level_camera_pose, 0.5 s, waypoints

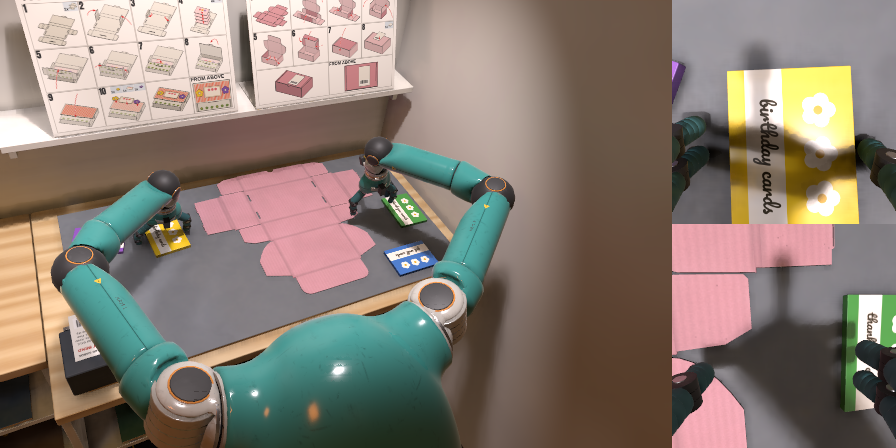R 223 954 1088, 10 96 26, 87 -21 44, 99, tips 0 -59 146, 12 58 147, -12 57 146. L -332 997 947, -18 94 29, 89 3 45, 107, tips 0 62 146, 12 -62 147, -12 -62 147. Base. Camera 1024, 9 69 72, 99 -13 0
R556738522510596526587479544099t500500500i500500500m500500500 L417749487482594529589503545107t500500500i500500500m500500500 B500500500

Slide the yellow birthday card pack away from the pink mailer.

R556739522510596526587479544100i500501500 L417750487481594528589505545081t500488500i500514500m500513500
